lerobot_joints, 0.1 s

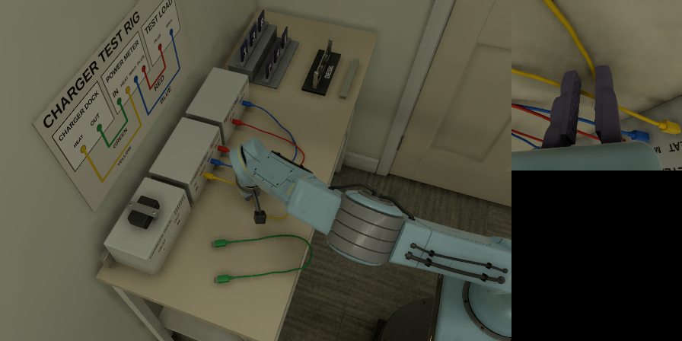R joints -24 59 -50 84 32 58 -10, 676 -55 27, 12 -12 -99, 67 74 0, 15. Torso joints 459. Camera 427 465 967, 23 -52 -82, -93 -36 -3
{"j1.pos": -24.2, "j2.pos": 59.1, "j3.pos": -49.6, "j4.pos": 84.3, "j5.pos": 32.0, "j6.pos": 58.5, "j7.pos": -9.7, "grip.pos": 21, "t1.pos": 458.8}

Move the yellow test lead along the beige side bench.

{"j1.pos": -23.2, "j2.pos": 59.9, "j3.pos": -48.7, "j4.pos": 83.9, "j5.pos": 33.1, "j6.pos": 57.4, "j7.pos": -10.1, "grip.pos": 21, "t1.pos": 458.9}
